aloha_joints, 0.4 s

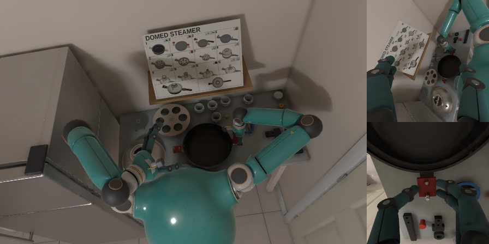R joints 113 93 -109 132 -85 68 -122, 346 -300 923, -1 0 -100, 100 -1 -1, 33, tips 0 -27 146, 12 23 146, -12 24 146. L joints 160 49 -24 117 -68 110 -48, 103 10 1434, 70 -55 -45, -67 -29 -68, 126, tips 0 75 145, 12 -74 147, -12 -74 147. Torso joints 460. Base. Camera -279 -93 2178, 53 5 -85, -11 -99 -12
[2.801, 0.847, -0.414, 2.039, -1.182, 1.915, -0.836, 1.00, 0.000, 0.075, 0.145, 0.012, -0.074, 0.147, -0.012, -0.074, 0.147, 1.976, 1.624, -1.896, 2.306, -1.485, 1.181, -2.121, 0.26, 0.000, -0.027, 0.146, 0.012, 0.023, 0.146, -0.012, 0.024, 0.146, 0.460, 0.000, 0.000, 0.000]

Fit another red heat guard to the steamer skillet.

[2.800, 0.846, -0.414, 2.039, -1.183, 1.914, -0.837, 1.00, 0.000, 0.075, 0.145, 0.012, -0.074, 0.147, -0.012, -0.074, 0.147, 1.953, 1.613, -1.903, 2.304, -1.510, 1.160, -2.111, 0.15, 0.000, -0.020, 0.144, 0.012, 0.019, 0.145, -0.012, 0.019, 0.145, 0.460, 0.000, 0.000, 0.000]
